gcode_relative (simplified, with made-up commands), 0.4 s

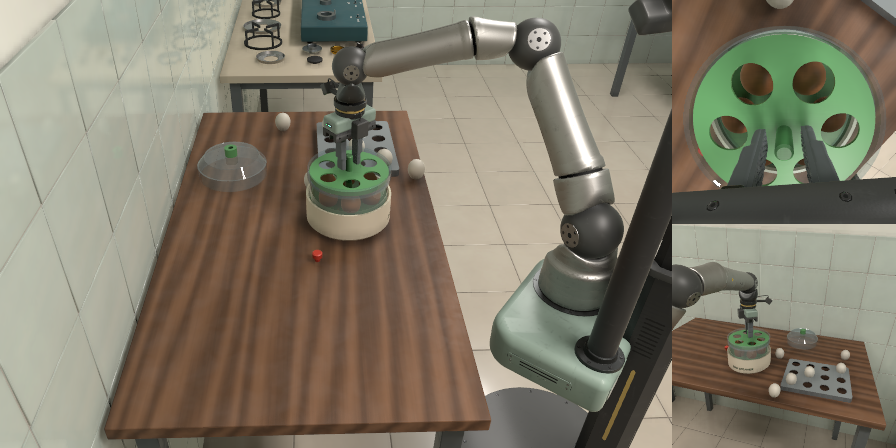R 553 120 159, 0 0 -100, -24 -97 0, 31. Base. Camera -155 1086 872, 49 -64 -60, -79 -61 0

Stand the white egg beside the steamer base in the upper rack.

G91 G1 X7.1 Y-2.5 Z32.1
